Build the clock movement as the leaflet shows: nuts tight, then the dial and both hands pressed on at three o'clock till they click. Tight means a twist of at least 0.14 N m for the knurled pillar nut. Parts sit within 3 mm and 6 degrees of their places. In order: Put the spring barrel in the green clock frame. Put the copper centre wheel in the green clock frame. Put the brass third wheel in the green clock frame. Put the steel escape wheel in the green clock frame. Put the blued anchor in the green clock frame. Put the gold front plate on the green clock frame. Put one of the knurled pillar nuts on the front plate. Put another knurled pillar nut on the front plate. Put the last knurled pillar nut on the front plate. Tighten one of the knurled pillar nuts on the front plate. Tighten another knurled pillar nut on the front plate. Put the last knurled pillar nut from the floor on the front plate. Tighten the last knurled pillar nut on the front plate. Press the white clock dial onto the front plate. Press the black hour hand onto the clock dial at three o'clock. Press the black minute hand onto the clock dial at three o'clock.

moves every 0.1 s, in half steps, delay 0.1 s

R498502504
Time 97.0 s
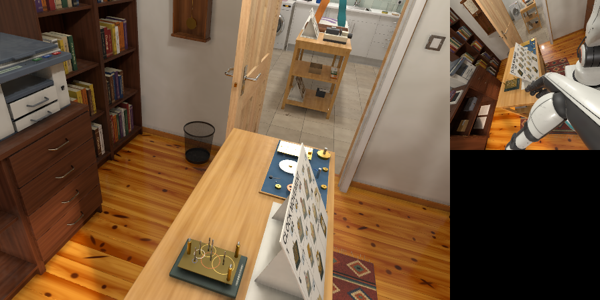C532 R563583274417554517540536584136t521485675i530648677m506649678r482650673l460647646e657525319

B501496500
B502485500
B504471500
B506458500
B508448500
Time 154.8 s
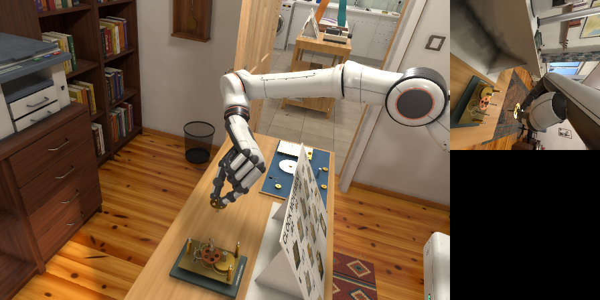C532 R511624393450570448572500430000t522552677i523579678m509564589r486561579l469559572e600548396

R483598504500500503500
R491570505
R497544505
R498520504
hold
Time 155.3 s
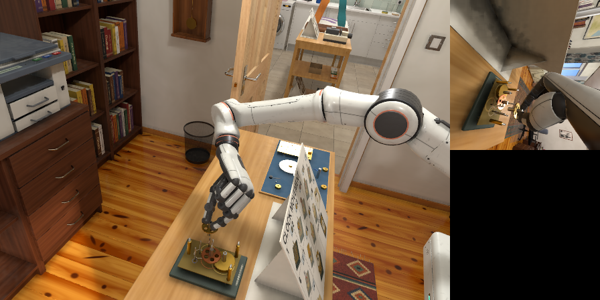C532 R509642393450569447572500431000t522552677i523579678m509564589r486561579l469559572e595561398

hold
hold
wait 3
R495504507
hold
hold
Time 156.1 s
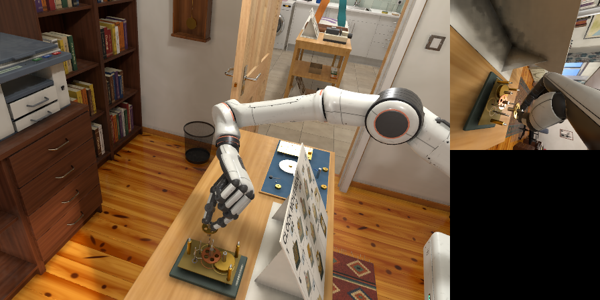C532 R508642393450569448572500431000t522552677i523579678m509564589r486561579l469559572e595561398

hold
R499508506499498498500
R502512509496496498500
R501514507496496498500
R498514504
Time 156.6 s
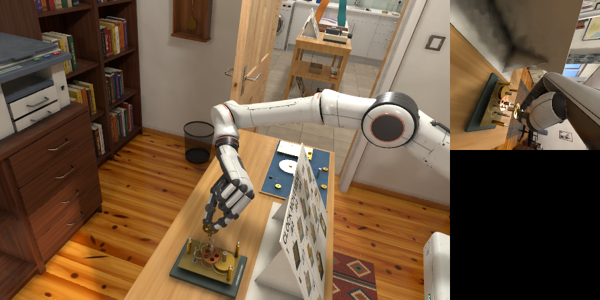C532 R509643394451568446573499432000t522552677i523579678m509564589r486561579l469559572e595563399

R496514501
R497514502
R497516502
R495516504
R495510504
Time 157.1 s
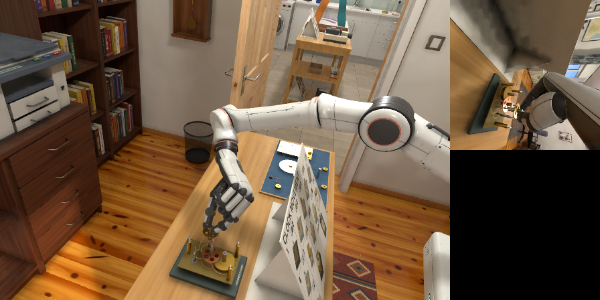C532 R509647394452568445574498432000t522552677i523579678m509564589r486561579l469559572e594566399

hold
hold
hold
hold
R498522504
R498542504
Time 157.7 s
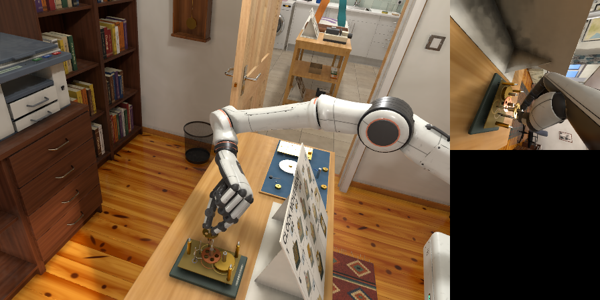C532 R509647394452568445574498432000t522552677i523579678m509564589r486561579l469559572e594567399

R497550502
R497546502
R498534504
R498520504
hold
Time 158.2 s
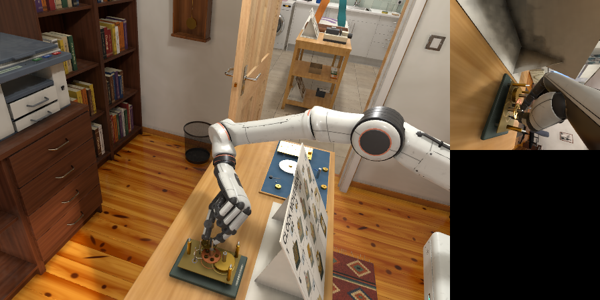C532 R509658394452568445574498433000t522552677i523579678m509564589r486561579l469559572e592573400

hold
hold
Rt501505499i500496499
Rt500499500i500499500
Ri500501500
Rt500498500i500502500
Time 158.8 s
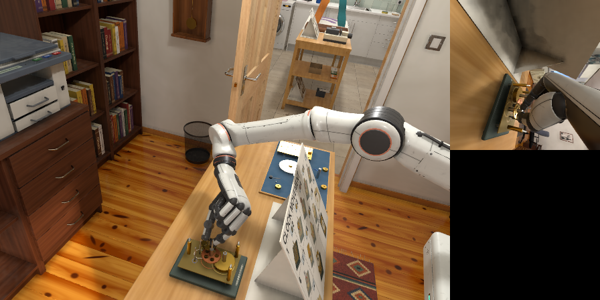C532 R509658394452568445574498432000t522551677i523579678m509564589r486561579l469559572e592573400

Rt500498500i500502500
Ri500503500
R495504504t500498500m500500501r500500501l500500501
Rt500499500i499503500m500501505r500499502l500500504
Rm500498509r500497509l501497507
Rt500501500m500498511r500498506l501498504
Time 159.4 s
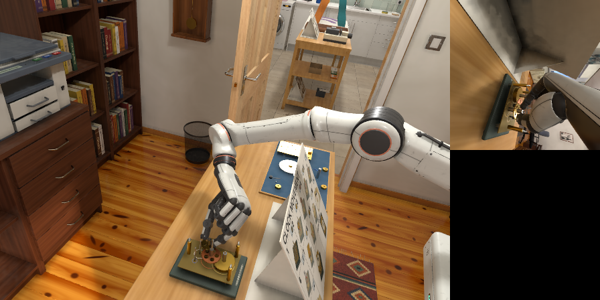C532 R509658394452569445574498432005t522548677i523583678m509564591r486560580l468559574e592573400

Rr500496506l501497507
Rm500500503r500498505l501499505
R497490502m499500503l501499505
R497468502m499500503r500500503
R498460517500504500500r500501502
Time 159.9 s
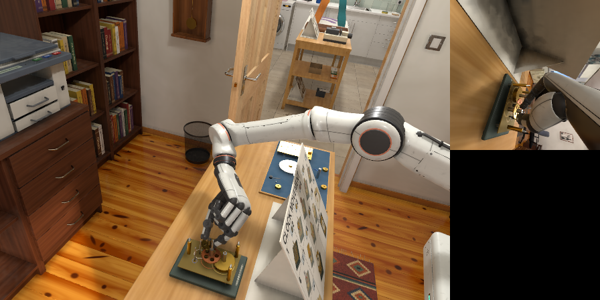C532 R509657394452568445574498432003t522549677i522584678m509562601r486556591l470556583e593572400

R502472537502508499500m500500502r500501502l500500501
R506484562500512497500r500501502
R509490582500518497500
R513496597502522499500
R516498600502522499500
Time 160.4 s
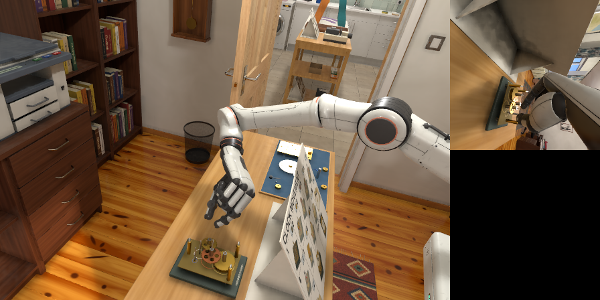C532 R511649406447570451567498425003t522549677i522584678m509562605r486557593l469556585e597568405

R519500600502524499500
R523502599503526498500
R528502596503526498500
R534504593503524498500
R542506592503524498500
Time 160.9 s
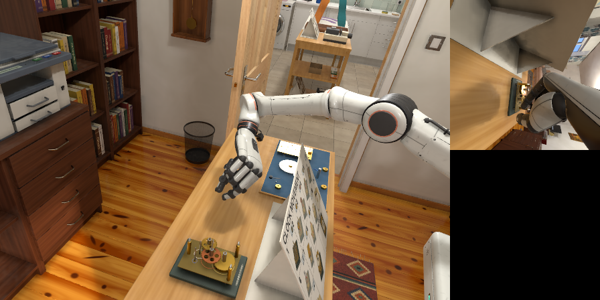C532 R518648434439572466548498412003t522549677i522584678m509562605r486557593l469556585e605569415

R547504588503526498500
R555504582503526498500
R563506575503526498500
R572508571502526496500
R577506564502524496500
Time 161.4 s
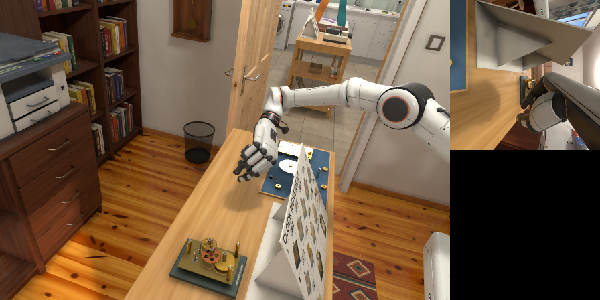C532 R533649457435574482525499403003t522549677i522584678m509562605r486557593l469556585e617563423

R579506557502524496500
R583508549502522496500
R587508545502522496500
R588508543499522496500
R590510539499522496500
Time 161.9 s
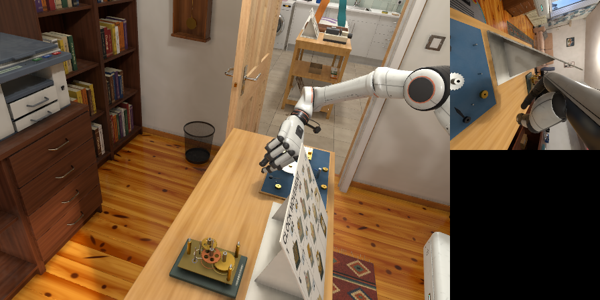C532 R556651473434575499502500400003t522549677i522584678m509562605r486557593l469556585e631552427

R590510536501520494500
R590510533501520494500
R588512530499518496500
R574514525500516497500
R552514517500512497500
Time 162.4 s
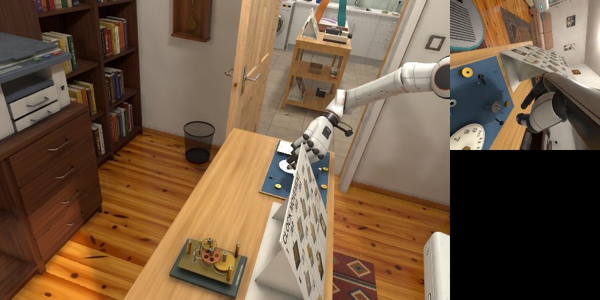C532 R582653483437577511482500402003t522549677i522584678m509562605r486557593l469556585e646545428

R530512509
R511506504500502497500
hold
hold
hold
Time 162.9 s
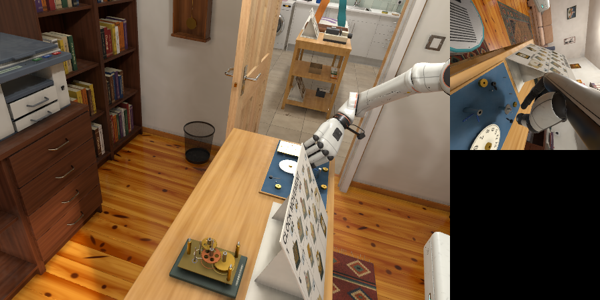C532 R591654485439578515476500403003t522549677i522584678m509562605r486557593l469556585e650543428

hold
hold
hold
R498502497
hold
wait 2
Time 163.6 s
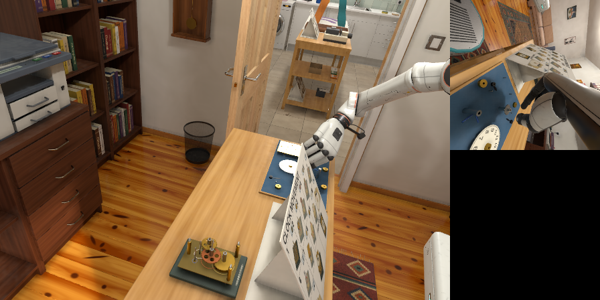C532 R591654485439578515477500403003t522549677i522584678m509562605r486557593l469556585e650543428

R496518498t500495500i499505500
R496530498499500498500t500494500i499506500
R496536498
R497536500
R497534500
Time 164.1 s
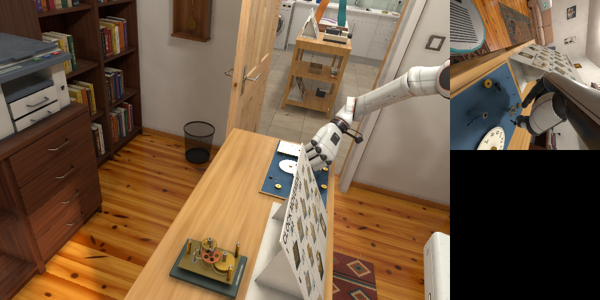C532 R590660484440578514477500403011t521543677i522589678m509562605r486557593l469556585e649546430

R498524501
R498514501
hold
R497502500
hold
Rt500505500i501497500l501500500
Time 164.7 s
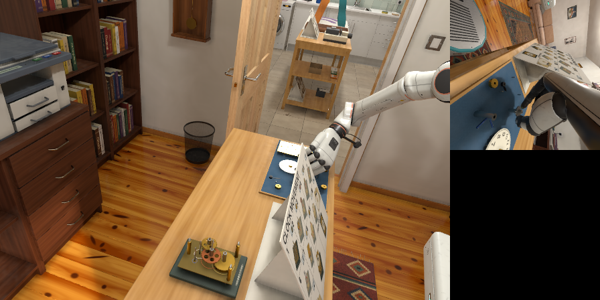C532 R590664485439578514477500403012t521543677i522589678m509562605r486557593l469556585e649549431

Rt500507500i501495500
Rt500507500i501495500
Rt500506500i501495500
Rt500505500i500495500
Rt500506500i500495500
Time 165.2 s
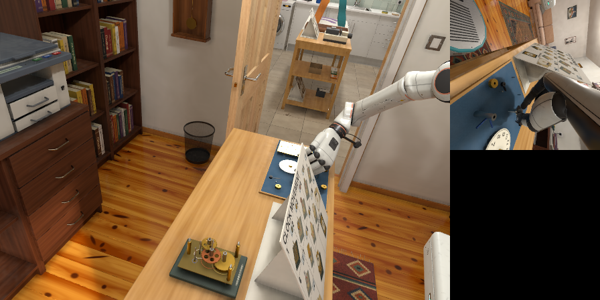C532 R590664485440578514477500403001t521550677i523583678m509562605r486557594l470556585e649549431

Rt500503500i500495500
Rt500504499i500497499
Rt501507497i501494497m500500497r500500498l500500498
Rt501509497i501493497m500500495r500500496l501500496
R497504500t501506498i501495498
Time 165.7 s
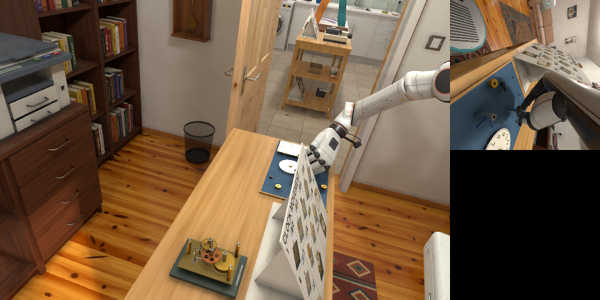C532 R590664485440578514477500403000t521553677i523580678m509562604r486557592l470556584e649548431

Rm500500495r500500496l501501496
Rm500500496r500500496l500500496
Rm500500496r499500496
Rm500500496r499501497l500501497
R497500500
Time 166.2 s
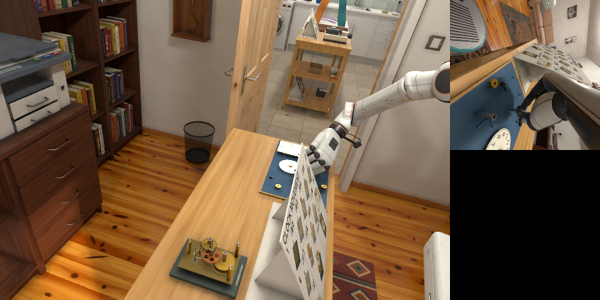C532 R590664485440578514477500403000t521553677i523580678m509563597r486557586l470556578e649549431

R497488500t501506498m500500497r500502498l500501498
R497474500
R497468500
R497472500r500501499
R497484500
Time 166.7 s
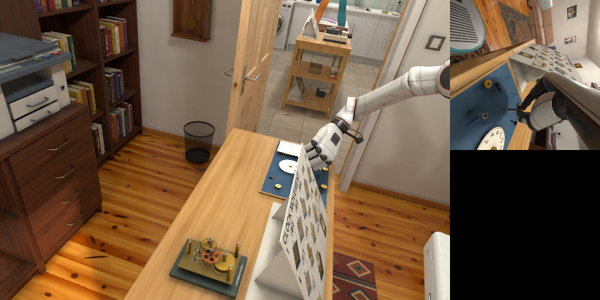C532 R590658484440578515476500403000t521553676i523581678m509563594r486559584l469557576e649545429

Rt500504499i500496499
Rm500500501r500500501l501500501
Rm500500502
Rr500500502l501500502
Rm500499502
hold
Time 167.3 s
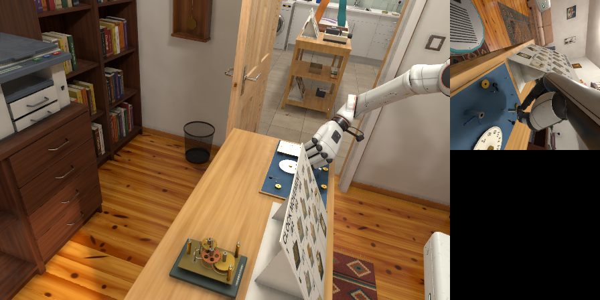C532 R590657484440578514477500403000t521553677i523581678m509563595r486559585l470557577e650544429

hold
R478500495500498500500
R456496487500496500500
R430492477500494500500
R412488470500492500500
R401486466502492499500
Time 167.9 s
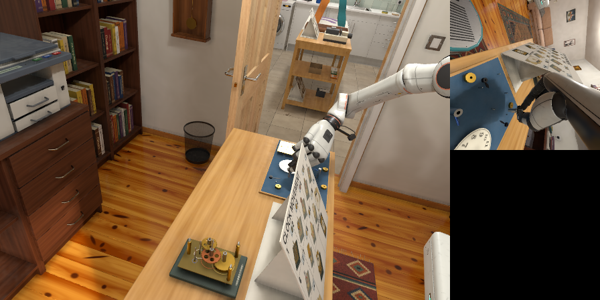C532 R579655481439578512480499402000t521553677i523581678m509562596r486559585l470557577e645544428

R400486465500492500500
R402484461501490502500i501495499
R402486458501490502500t500505498i501494498m500501499r499500499l500500499
R403486455501490502500t500506499i501493498m500501498r499500498
R406486452498490501500t500507498m500501497r499501497l500501498
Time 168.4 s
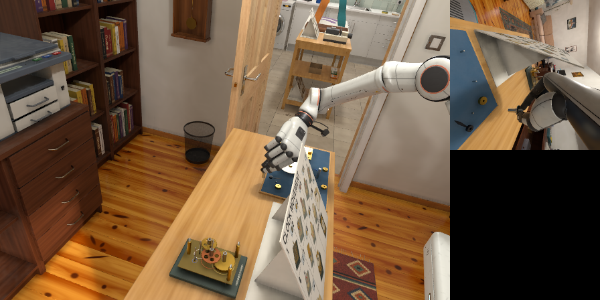C532 R552650470439579507489500401000t521553676i523581678m509562596r486559585l470557577e632545423

R408484446498490501500t500508498i501493498m500501496r500501497l500501497
R411486440500490503500m500501496r500501497
R418484435500490503500t500506498
R424484433501490502500t500507498m500500498r500501498l500501499
R429484427501490502500t500506498
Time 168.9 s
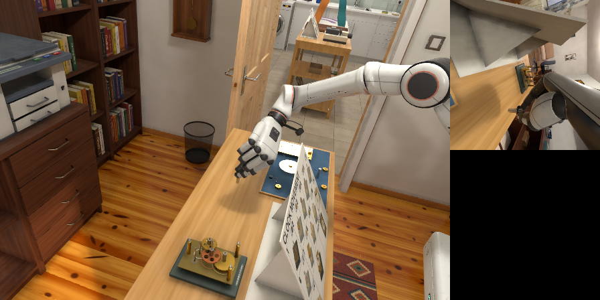C532 R529646453438579501499500400000t521553677i523580678m509564591r486560581l469558574e620547416

R435486419500488503500t500507498
R444486414498488501500l501500499
R449486410498488501500m500500499
R456486407498488501500
R463488402498488501500
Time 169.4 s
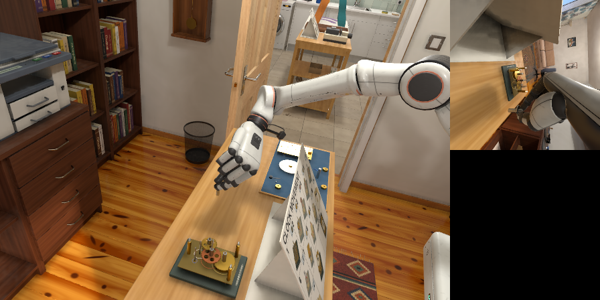C532 R512641429438578494510500400000t521553677i523580678m509564590r486560580l469559573e612543406

R468490403500490500500
R471490400500490500500
R478494402498488501500m500500501
R481498403498488501500
R485504420498490501500
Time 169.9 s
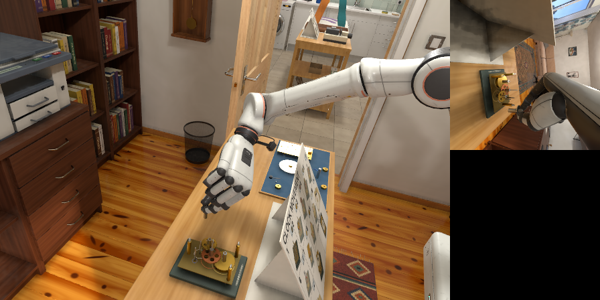C532 R505638401439578488520501402000t521553677i523580678m509564590r486560580l469559572e608537394

R489512442i501492497
R492522471497496500500m500500499
R495526494i501493498
R498518504
Rt500505499i501495499m500499501l501500501
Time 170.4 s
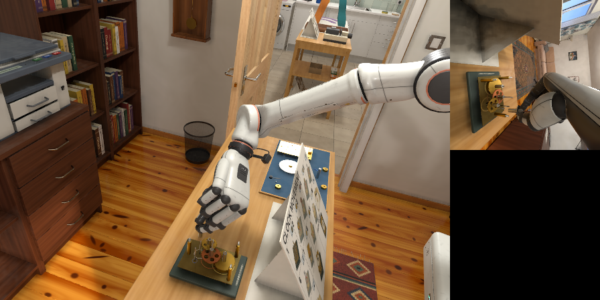C532 R503641390439578486524501403000t521553677i523580678m509564590r486560580l469559572e605536389

Rt500503499i501496499m500499503r500499502l501499502
Rm500499505r500499504l501498503
Rl501498504
Rm500499503r500499503
hold
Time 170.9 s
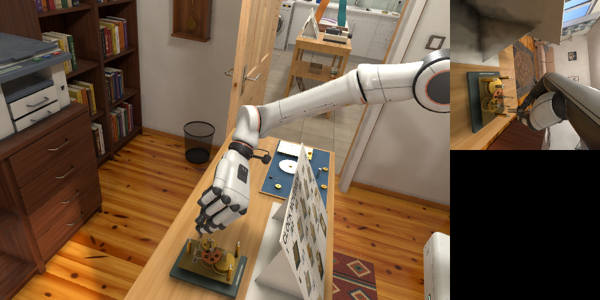C532 R503641390439578485524500403000t521553677i523581678m509563595r486559584l470557577e605537389

hold
hold
Rm500500501l500500501
R498504504
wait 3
R499506506496496498500
R501508507490492497500
R499510508488490497500
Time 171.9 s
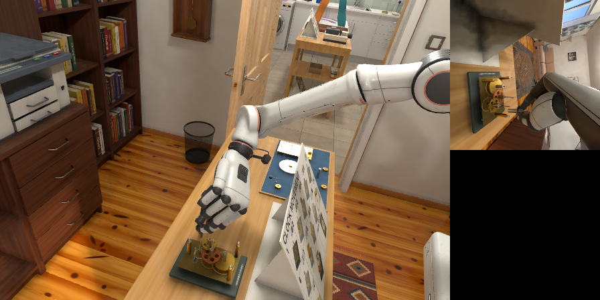C532 R503642390440578484525499403000t521553677i523581678m510562596r486559585l469557578e605538390

R498510507489492496500
R498512504493496498500t501505499i501494498m500501499l501500499
R497516502i501495498r500501499
R497516502t501504499i500496498
R497514502m500500501
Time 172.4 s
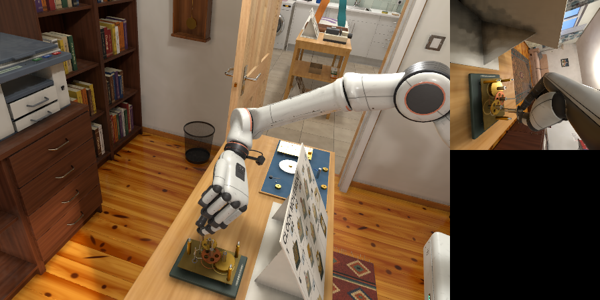C532 R504644390442578474530491405000t521552677i523580678m510563595r486559585l470557577e601544393

R498516501i500496499r500500501
R500516503l500500501
R500516503
Rt502504499i501494498r499500500
Ri501493498m499500498r499500499l501501499
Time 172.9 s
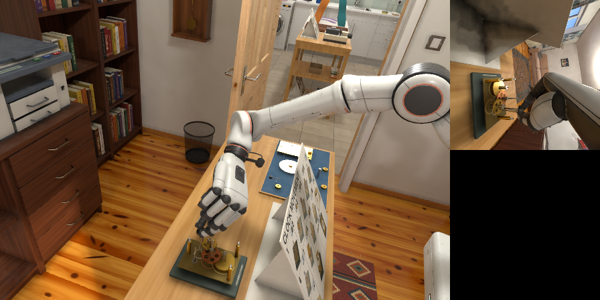C532 R504645390442577474530491405000t520554676i523581678m510563596r486559586l469557578e601545394

Rt503505499i501492498m500500497r499501497l501501498
Rt503506499m500500496r500501496l501501497
Ri501492497m500500496l500501497
Rm500501496r500501497l500501497
hold
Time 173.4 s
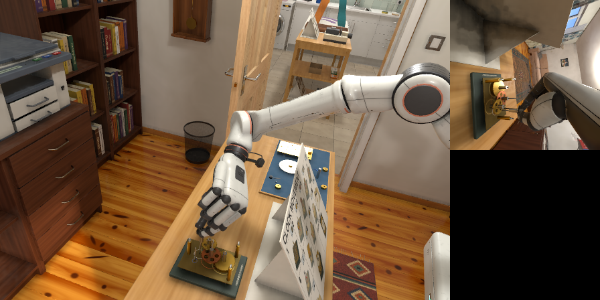C532 R504645390442577474530491405000t520554677i523581678m509563592r486560582l469558575e601545394

R498512501
R498506501
R498500501
R498494501
R498490501t502507498i501492498m500500499r500501499l500500499
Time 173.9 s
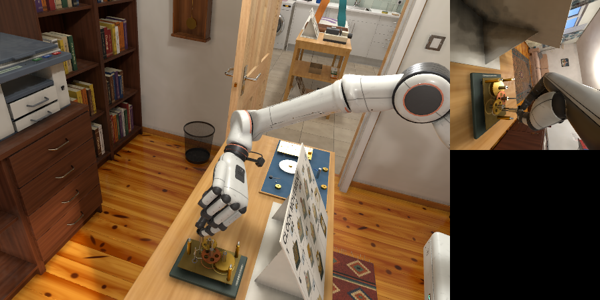C532 R504645390442577475530491405000t521553677i523580678m510564590r486560580l469559573e601545394

R498492501
hold
Rt501505498i501495498m500500501l501500501
Rt501503499i501496499m500499503r500499502l501499502
Rm500499505r500498504l501499504
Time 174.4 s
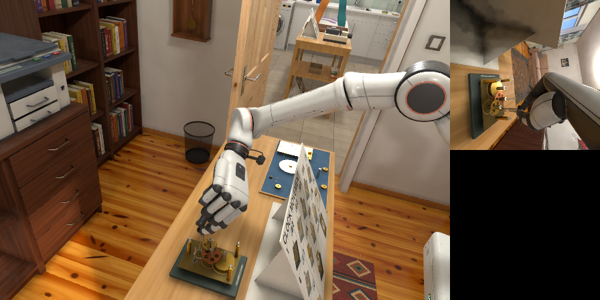C532 R504643390442578475530492405000t521553677i523580678m510564590r486561580l469559573e602544393

Rm499499505r500498504l501499504
Rt500504499r500499503l501499503
hold
Rm500500502r500500501
R496504501507504502500
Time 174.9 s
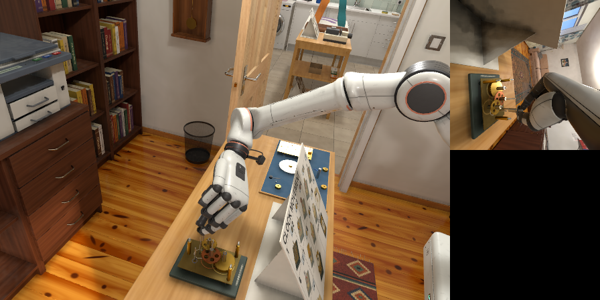C532 R504643390442578475530492405000t521552677i523580678m509563595r486559585l469557577e602544393

R495506497511510504500
R498508497508508504500
R498508501
R498512504t500505499m500500499
R497514502m500500498r500500499
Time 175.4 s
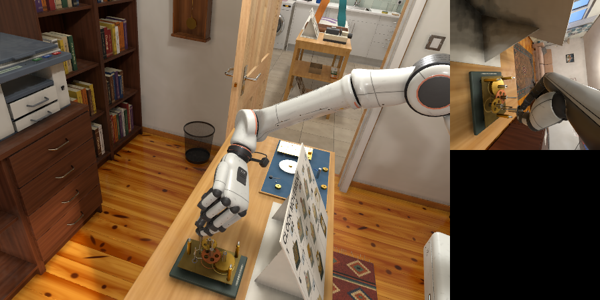C532 R503644390439577482526498403000t521552677i523580678m509563597r486559585l469557577e603540391

R498514501i500495498l501500499
R498514501
Rt501504499i500496499
Rm500499501l500500501
Rr499500501
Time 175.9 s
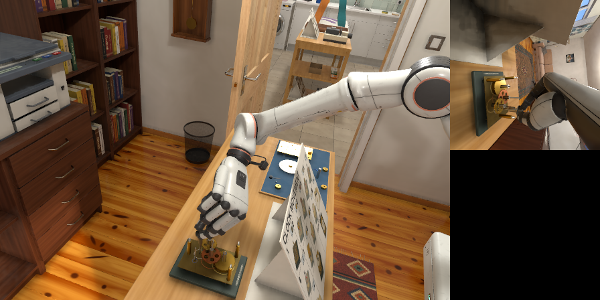C532 R503647390439577482526498403000t521553677i523580678m509563595r486559584l470557576e603541391

hold
hold
R498510504
R498516504
R498518501500500503500
R498514501
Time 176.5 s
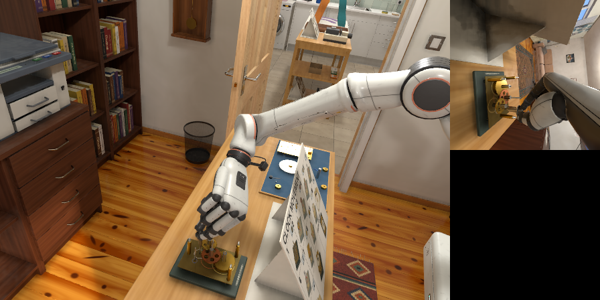C532 R503648390439577482526498403000t521553677i523580678m509562596r485559585l469557577e602542391

hold
hold
hold
hold
R497504502
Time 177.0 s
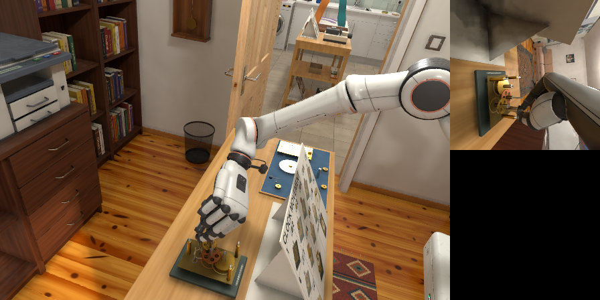C532 R503649390438577482526498403000t521553677i523580678m509562596r485559585l469557577e602542392

hold
hold
hold
R498518501501502502500
R500532500
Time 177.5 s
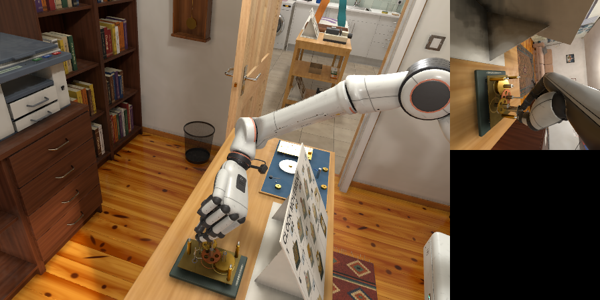C532 R503650390438576482526498403000t521553677i523580678m509562596r485559585l469557577e602542392

R500540500502502503500
R501540502502502503500
R505538503t500505498
R506532508t501506498i501495498m500500499r500500499l501500499
Rt502508498m500501498
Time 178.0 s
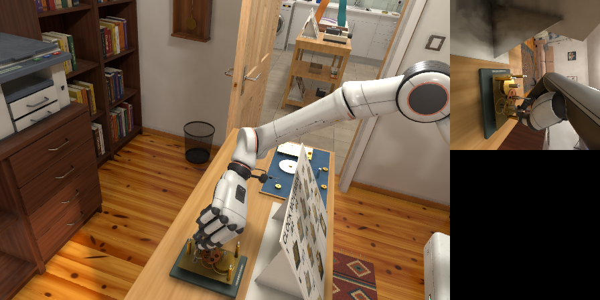C532 R503656389436576485523500403000t520551677i523579677m509562596r485559585l469557577e601543392

R502520509i501495499m500501497r500501497l501501498
Rt503509498i501493499m500501496r500501497l501501497
Rm500500496r500501497l500501497
Rt502506498i501495499m500500498
R502508509t501502499i500499499m500500501r500500501l500500501
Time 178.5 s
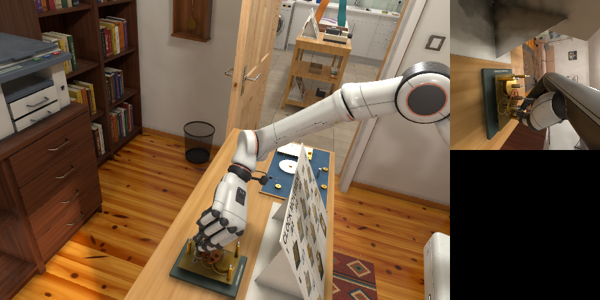C532 R503658389436576486523501403000t519552677i523580677m509563591r486560582l469558574e601544392

Rt500500499i500501500m500500503
Rt500499500i500502500m500500502
Rt500498500i500502500
Rt500497500i500502500
hold
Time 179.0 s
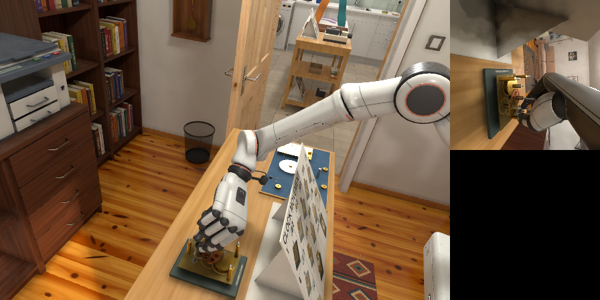C532 R503658390436576485523501403002t519550677i522584677m509564594r486560583l469558575e601544392

hold
Ri499500500
hold
R498500504
R498482504i500499499
R498458504
R502432512498502501500i500498499
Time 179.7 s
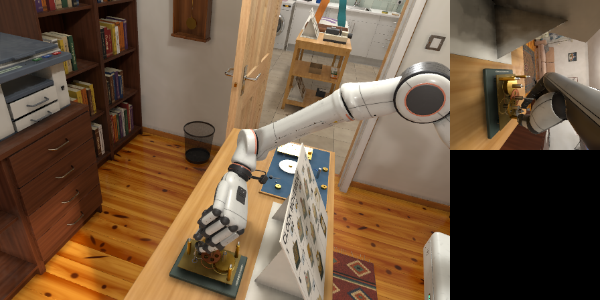C532 R503657390436575485524500403005t519548676i522586678m509564594r486560583l469558575e601544392

R505418522497502500500t501498500i500499500m500500503r500499503l500500502
R510410538494504499500i500500501m500499507r500498507l500500504
R515416557493506498500t502499500m499500506l501498507
R519426572492510499500i500500501r500499507
R523434584489512499500m500500503r500500503l501498504
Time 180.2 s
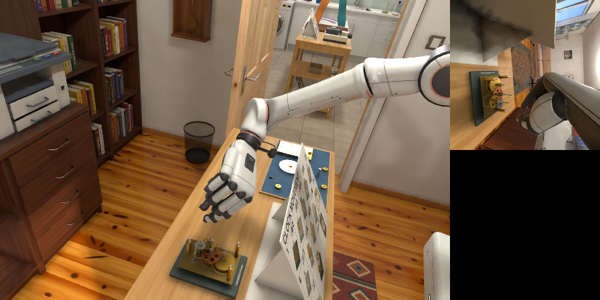C532 R506634397435575485520498402006t520546676i522586678m509563600r486558589l469557579e609534392

R528446590489512499500m500500503r500500503
R532454597490514500500m500500503l501500502
R536464599490516500500m500500503
R539472597491516502500r500500501
R545478597491518502500m500499502
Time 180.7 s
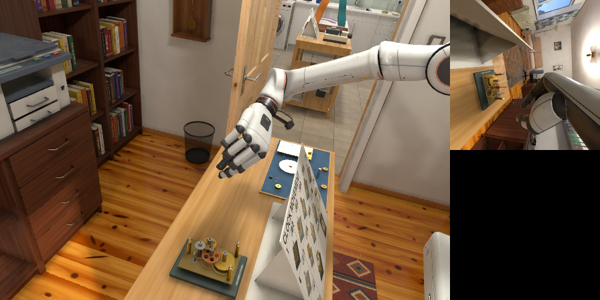C532 R515618422433573486507488401006t521547676i522586678m509563604r486557593l470556584e618532401

R551482595494520502500
R556486593495522504500
R560490588495522504500
R565496584498524501500
R569500580500524500500
